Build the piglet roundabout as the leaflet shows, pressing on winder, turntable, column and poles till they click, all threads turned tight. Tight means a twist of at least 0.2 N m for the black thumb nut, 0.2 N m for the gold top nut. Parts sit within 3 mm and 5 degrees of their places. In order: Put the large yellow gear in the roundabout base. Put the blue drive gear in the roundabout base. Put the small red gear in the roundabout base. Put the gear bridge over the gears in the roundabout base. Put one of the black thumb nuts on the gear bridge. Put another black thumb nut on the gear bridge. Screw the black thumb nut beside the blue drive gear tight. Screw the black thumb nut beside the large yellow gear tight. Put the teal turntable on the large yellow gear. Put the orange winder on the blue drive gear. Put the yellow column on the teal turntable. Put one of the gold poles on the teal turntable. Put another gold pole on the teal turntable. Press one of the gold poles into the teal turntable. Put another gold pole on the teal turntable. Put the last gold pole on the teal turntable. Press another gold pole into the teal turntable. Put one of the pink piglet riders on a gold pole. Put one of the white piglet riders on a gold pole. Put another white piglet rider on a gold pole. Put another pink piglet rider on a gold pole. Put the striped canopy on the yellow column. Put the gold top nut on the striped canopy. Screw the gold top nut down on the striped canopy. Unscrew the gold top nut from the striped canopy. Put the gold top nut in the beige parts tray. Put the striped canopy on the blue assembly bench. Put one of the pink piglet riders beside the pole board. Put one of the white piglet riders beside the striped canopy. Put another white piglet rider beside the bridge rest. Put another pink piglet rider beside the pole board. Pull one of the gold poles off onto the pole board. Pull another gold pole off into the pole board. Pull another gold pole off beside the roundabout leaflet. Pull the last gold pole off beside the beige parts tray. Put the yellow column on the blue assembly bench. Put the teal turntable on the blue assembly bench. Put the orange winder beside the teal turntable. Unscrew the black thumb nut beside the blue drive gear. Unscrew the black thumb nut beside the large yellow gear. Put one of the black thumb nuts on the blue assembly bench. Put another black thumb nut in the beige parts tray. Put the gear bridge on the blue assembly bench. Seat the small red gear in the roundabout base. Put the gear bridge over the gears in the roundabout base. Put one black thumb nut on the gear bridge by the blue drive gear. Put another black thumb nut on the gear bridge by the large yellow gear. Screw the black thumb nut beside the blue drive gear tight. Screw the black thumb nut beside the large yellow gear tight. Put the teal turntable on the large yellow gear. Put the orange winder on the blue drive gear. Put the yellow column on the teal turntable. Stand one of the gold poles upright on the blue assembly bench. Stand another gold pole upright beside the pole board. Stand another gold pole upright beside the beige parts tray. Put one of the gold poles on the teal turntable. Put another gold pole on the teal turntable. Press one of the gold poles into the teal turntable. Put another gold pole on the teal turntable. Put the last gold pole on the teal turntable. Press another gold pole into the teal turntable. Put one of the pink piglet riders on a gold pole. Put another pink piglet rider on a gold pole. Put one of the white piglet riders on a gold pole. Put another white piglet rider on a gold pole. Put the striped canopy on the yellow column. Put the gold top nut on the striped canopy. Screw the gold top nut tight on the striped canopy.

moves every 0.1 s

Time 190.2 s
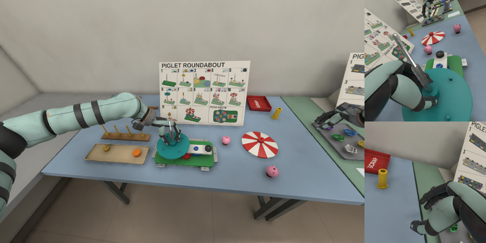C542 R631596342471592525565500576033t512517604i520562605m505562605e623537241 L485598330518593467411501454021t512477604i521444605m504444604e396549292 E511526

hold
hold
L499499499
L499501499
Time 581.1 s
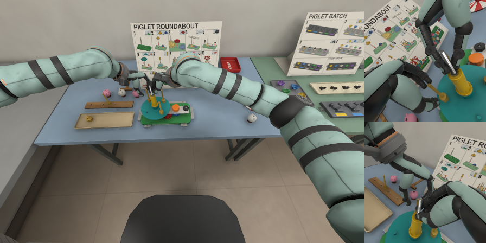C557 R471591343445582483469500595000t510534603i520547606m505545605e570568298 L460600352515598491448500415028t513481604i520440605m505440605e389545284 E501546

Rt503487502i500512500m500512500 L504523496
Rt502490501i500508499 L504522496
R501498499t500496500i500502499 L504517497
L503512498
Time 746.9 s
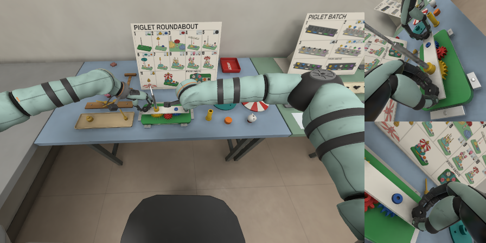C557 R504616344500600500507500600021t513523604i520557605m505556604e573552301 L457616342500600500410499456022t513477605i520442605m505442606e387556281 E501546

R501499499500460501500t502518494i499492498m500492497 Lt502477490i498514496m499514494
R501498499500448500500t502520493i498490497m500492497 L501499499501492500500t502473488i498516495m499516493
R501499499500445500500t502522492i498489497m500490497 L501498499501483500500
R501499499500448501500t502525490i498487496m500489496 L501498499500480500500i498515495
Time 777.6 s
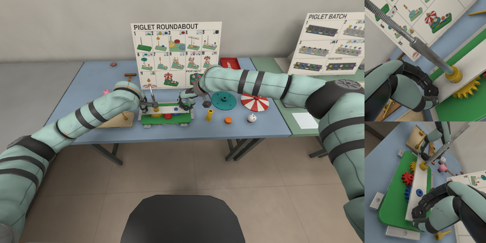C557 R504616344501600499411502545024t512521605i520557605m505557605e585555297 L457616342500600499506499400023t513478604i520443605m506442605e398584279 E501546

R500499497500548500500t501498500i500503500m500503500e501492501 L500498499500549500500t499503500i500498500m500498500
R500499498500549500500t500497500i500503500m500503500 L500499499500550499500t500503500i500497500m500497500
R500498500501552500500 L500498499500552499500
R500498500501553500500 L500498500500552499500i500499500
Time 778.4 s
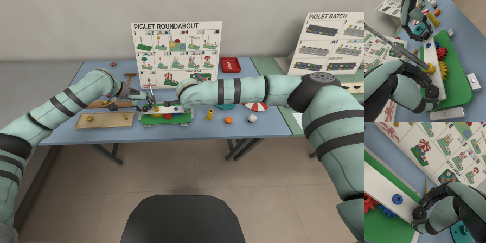C557 R504615344500600500508500600030t512518605i520561605m505561606e574553301 L457615342500600500410500456030t513482604i520440605m506439606e390576277 E501546

L501498498500500500500
hold
Rt500502500i500499500m500498500 Lt500499500i500502500m500502500
R500498500t500506500i500496500m500494500 L501499499t500495500i500505500m500506500
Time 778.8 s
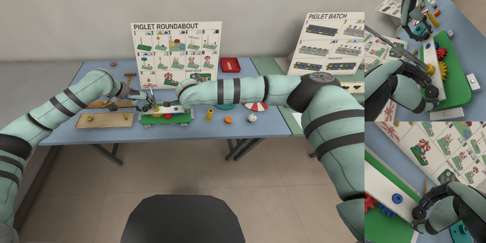C557 R504615344500600500507500600029t512519605i520560605m506560606e573553301 L457615342500600500410500456029t513481604i520440605m506440606e389576277 E501546

L501499499500500501500
Rt500505500i500496500m500495500 L501499499i500505500m500505500
R501499499500499501500t500502499i499500500m500498499 L501499499500499500500t500499500i499501500m500501500
R501499499500482501500t501507498i500498499m500496498 L500499499500482500500t500494498i499502499m500503498
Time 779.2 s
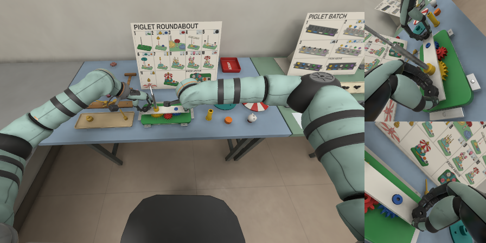C557 R504615344500600499503501600023t513521605i520557605m506556606e573553301 L457615342500600500412500452022t513479605i520444605m506443606e390576277 E501546

R501499499500460500500t501512496i499496499m499494497 L500499499500460501500t501488497i499504499m500505498e496502493
R501498499500448500500t501514496i500495499m499494498 L501499499500449501500t501488496i499506498m499507497
R502499499500445501500m500493498 L501499499500446500500t501488497i499507498m499508497
R501499499500447501500 L501498500501448500500
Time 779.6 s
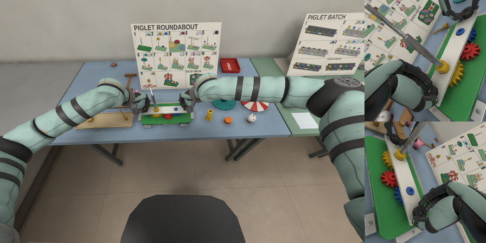C557 R504616344501600499433502574020t514524604i520557605m505556605e584554298 L457616342500600498470498405020t513476604i520445605m505444605e389578276 E501546

R501498500500451501500t499512497i499494499 L500498500501451500500
R500498500500451501500 L500498499501451500500
R500498500500448501500 L500498499500448501500
R500498499500458502500 L500498499500459501500
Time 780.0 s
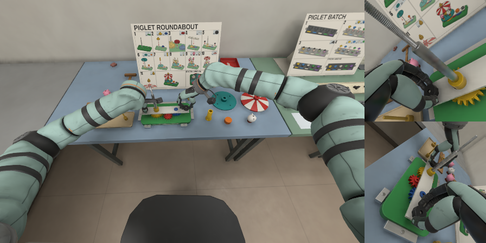C557 R504616344501600500400501509020t514523604i520556605m505556605e583558298 L457616342502600499542498409020t513477604i520445605m505444605e400583282 E501546

R499498499500479502500 L501498499501481502500
hold
L500498499500499501500t500492498i500503500m500505499
L500498499
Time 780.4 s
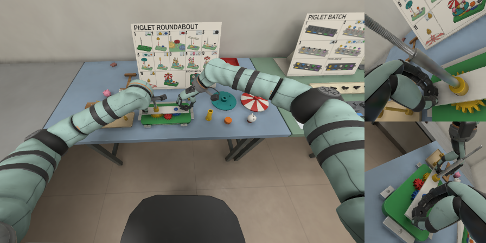C557 R504616344500600500400500498020t514523604i520556605m505555605e580561298 L457616342500600500551500414020t513477604i520445605m505444605e405585284 E501546

hold
R500498499500501500500t499506498i500498499m500497499 L500498499500502500500t500496499i500502499m500503499
R500498499500504500500t500499500i500499500m500499500 L500498499500504500500t501500500i500500499m500500499
R500498499500517500500i500501500m500501500 L500499498500516500500t500501500i500499500m500499500
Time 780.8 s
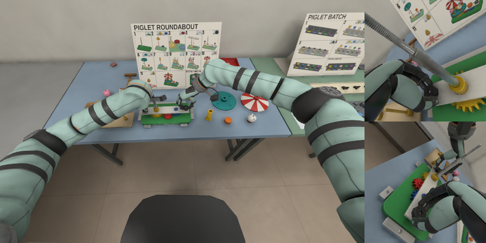C557 R504615344500600500400500505022t514521604i520556605m505555606e581560298 L457616342500600500546500411022t513478604i520444605m505443605e404584284 E501546

R501499499500537499500t500499500i500502500m500502500 L500499498499536500500t500501500i500498500m500498500
R501499498500547499500t500499500i500503500m500503500 L500498498499547500500t499502500i500498500m500498500
R500498497500546500500t500498500i500503500m500503500 L499498499500548499500t499503500i500497500m500497500
R499498498500546501500t500497500i500503500m500503500e499500501 L499498499500548499500
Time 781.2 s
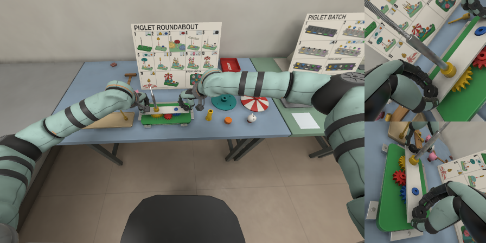C557 R504616344501600499425502566027t514520604i520560605m506559606e585551298 L457616342499600499480499402027t513481604i520442605m505440605e393580278 E501546

R500499499501549501500 L500498499500550499500t500502500m500498500
R500499500501552500500t499498500 L501498500500552499500i500499500
R500498500501553499500 L500498500500552499500i500499500
R500498499501547499500 L500497500500546498500e507499507
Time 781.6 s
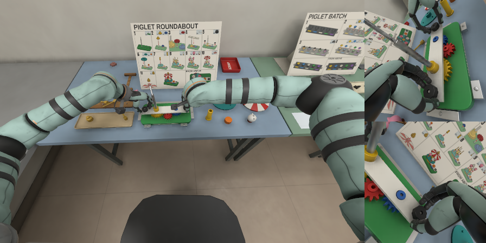C557 R504615344499600499492501600031t513518604i520561605m506561606e578554300 L457616342498600500417498444029t513482604i520440605m505439605e388574276 E501546

R500497499501526499500 L500497500500526498500
R501498498501508499500 L501498499500508499500i500499500
R502499498 L502498498
hold
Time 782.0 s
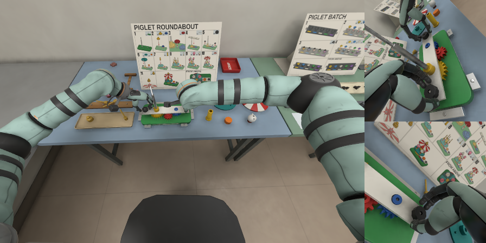C557 R504615344500600501507499600031t513518604i520561605m506561606e573553301 L457616342500600500410500457030t513482604i520439605m505439605e389575277 E501546

hold
hold
L500499500
L500500500
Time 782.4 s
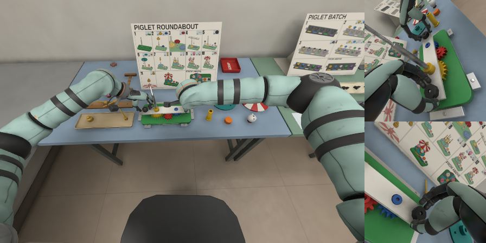C557 R504615344500600500507500600031t513518604i520561605m506561606e573553301 L457616342500600500410500456030t513482604i520439605m505439605e390575277 E501546

L501499499
hold
hold
R501498499499500500500t499501500i500499500m500498500 L501497499t500499500i500501500m500501500
Rt499505500i500495500m500494500 L501496499t500496500i500505500m500505500
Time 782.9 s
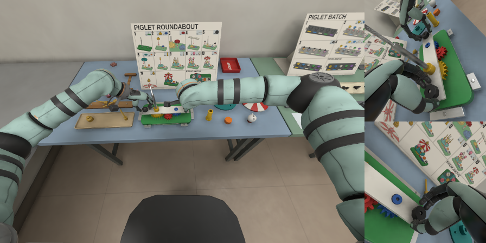C557 R504615344500600500507500600030t513518604i520561605m505560606e573553301 L457616342500600500410500456029t513481604i520439605m505440605e389575277 E501546

hold
R500499498500496500500t500505500i500495500 L501498499500496500500t500496500i500505500m500505500
R500499498500477500500t500502500i499499500m500498499 L500499499500477500500t500501500i499500500m500501500
R501499498499457501500t501506498i499498499m500496498 L500499498500457500500t501495499i499502499m500502499
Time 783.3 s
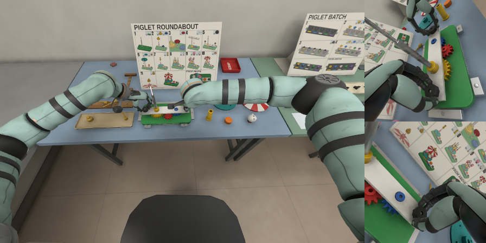C557 R504615344501600499483501599022t513522605i520556605m505557606e576554300 L457616342499600499423499436023t512479604i520443605m505444606e388575276 E501546

R502498498500448501500t501510497i499496498m500494497 L502498498500448500500t501490498i499504499m500504498e500506497
R501499498500446501500t500512496i499494498m500492497 L502498499501446500500t501487497i499506499m500506498
R501498499500447501500t499510497 L501498499501447500500m500507497
R501498500500449501500 L500498499501449500500t502488497i499506499m500508498
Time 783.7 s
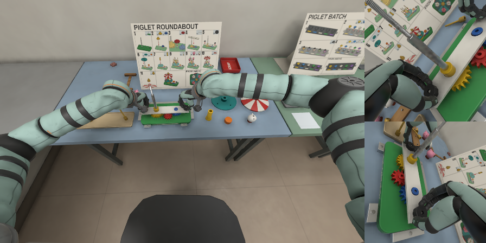C557 R504616344502600499417502556020t513524604i520556605m506557605e586553297 L457616342501600499493499400020t512477604i520445605m505444605e391578277 E501546

R501498501500449501500i500495499 L500498499501449501500t502488497m500508497
R500497500500449501500 L501498499500448501500
R500497499500464502500 L501497500500465502500i499507498
R499497499500485502500 L501497500501487502500
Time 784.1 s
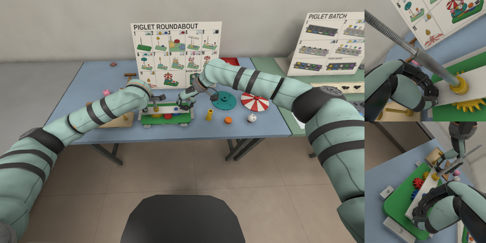C557 R504615344501600500400501499020t514523604i520556605m506556605e580560298 L457616342501600500550500414020t512478604i520446605m506445605e403583284 E501546

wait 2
Rt498510498i499497499m499495498
hold
Rt498512497m499494498 Lt503487497i499505499m499507498
R500498499t498512497m500494498 L501497498
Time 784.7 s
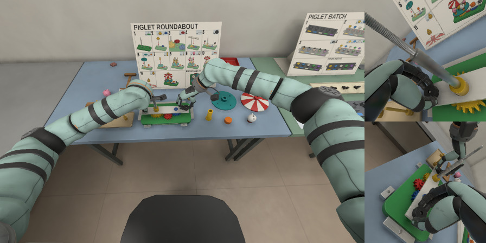C557 R504615344501600500400501498020t514522604i520555605m505555605e580561298 L457616342500600500551500414020t511477604i520446605m505445605e404583285 E501546

hold
hold
R500498499500503500500t498510497m500495498 L500497499500502500500t503490497i499505498m500507497
R500498499500509500500t499504499i500499500m500498499 L500497499500508500500t501496499i500502499m500503499
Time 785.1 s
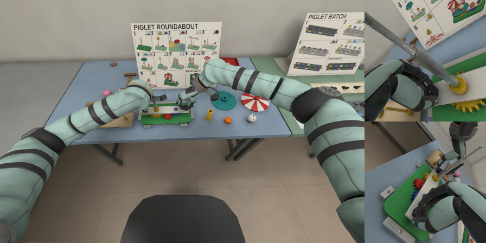C557 R504615344501600500400501500020t513522604i520555605m505555605e580561298 L457615342500600500550500413020t512477604i520445606m505444606e404583285 E501546

R501498500500526499500t500499500i500501500m500501500 L500498499499526500500t499500500i500499500m500499500
R501498500500543499500 L500498499499543500500t499501500
R500498498500549500500t501498500i500502500m500501500 L500497499500549500500t499501500i500498500m500498500
R500499497500548501500t501497500i500502500m500502500e501490501 L500498499500549499500t499502500i500498500m500498500
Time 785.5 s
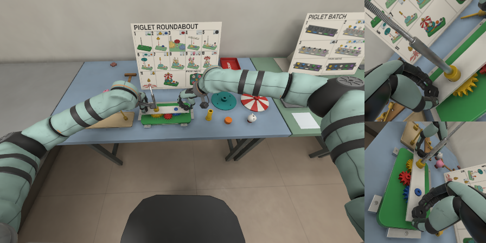C557 R504615344502600499415502553024t513521604i520557605m505557605e585552298 L457615342499600499497499400023t512479605i520443606m505443606e393579279 E501546

R500499498500549501500i500502500m500503500 L500499499500550499500t500504500i500495500m500495500
R500499499501552500500t500498500 L500498499500552499500t500503500i500496500m500497500
R500498500501553499500i499500500 L500498499500552499500t501502500
R500498499501551500500i499500500m500501500 L499498500500551498500
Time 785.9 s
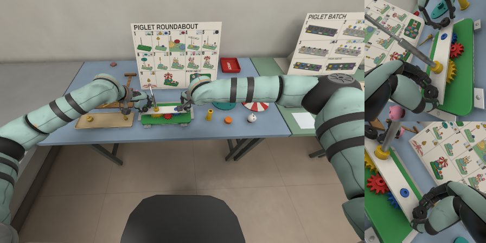C557 R504615344500600498476502597029t514519604i520559605m505560605e579553300 L457615342499600500428499431030t512482605i520439605m505439606e387574276 E501546

R500498499501534499500t499499500i500501500 L500497500500535498500
R501498499501514499500 Lm501500499
hold
R501498498500500499500i500501500 L501498498500500500500
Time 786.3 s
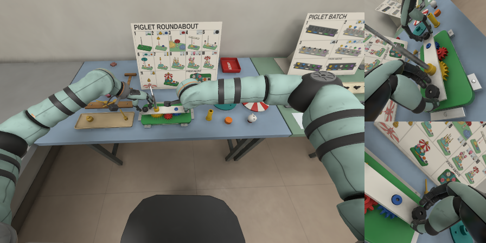C557 R504615344499600500507500600030t513518604i520560605m505561606e574553301 L457615342500600500410500456030t512482605i520439605m505439605e389573277 E501546

hold
Rt500501500i500500501m500498499 Lt500498500i500502500m500501500
Rt500505500i500496500m500494499 Lt500495500i500506500m500504500
Rm500495500 L501499499t500495500
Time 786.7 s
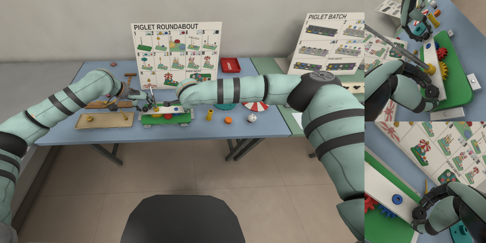C557 R504615344500600499507501600028t513519604i520560605m505559605e573552301 L457615342500600500410500456027t513480605i520441605m506440605e389573277 E501546

R501498498i500494500m500496500 L501499499t500495500i500505500m500504500
R501498498500499500500i500498500m499500500 L501499499500499501500t500499500i500501500m500499500
R501499498500481500500t500503500m500498499 L501499499500482501500t501494498i499503499m500501499
R501499498500459500500t500507498i500498499m500495498 L500499499500460500500t501489497i499505498m500503499
